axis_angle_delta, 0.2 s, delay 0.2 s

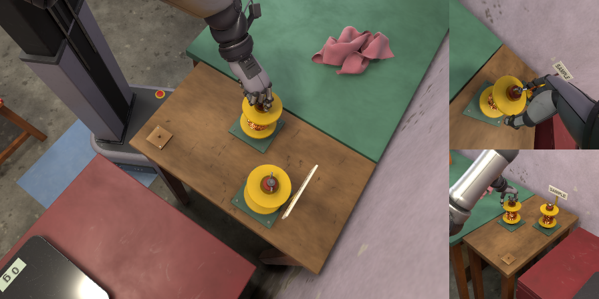R 494 -236 144, 0 0 -100, 72 -69 0, 43, tips 13 2 104, 15 80 105, 5 37 62, -8 34 55. Base. Camera 466 -582 703, -3 36 -93, 99 12 1

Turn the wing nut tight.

position: -2.2 1.0 0.0; rotation: -0.16 0.43 -0.89 0.2; gripper: 4.2; thumb: 0.0 0.0 0.0; index: -0.2 -0.3 0.0; middle: 0.0 0.0 0.0; ring: 0.0 0.0 0.0
base: 0.0 0.0 0.0
